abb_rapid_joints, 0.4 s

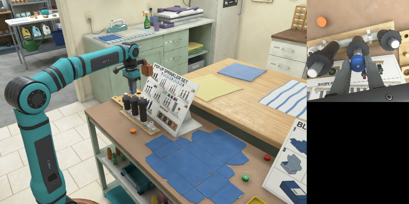R joints 6 -1 95 0 86 17, 646 -61 196, 0 0 -100, 38 92 0, 26. Base. Camera -327 -784 793, 74 45 -49, 50 -87 -4
MoveAbsJ [6.0,-1.0,95.0,0.1,85.7,16.5], vmax, fine, tool0;
g_MoveTo 25.6;
Set_base [0.0,0.0,0.0];

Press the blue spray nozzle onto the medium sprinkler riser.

MoveAbsJ [6.0,-0.9,96.0,0.0,84.7,16.5], vmax, fine, tool0;
g_MoveTo 13.7;
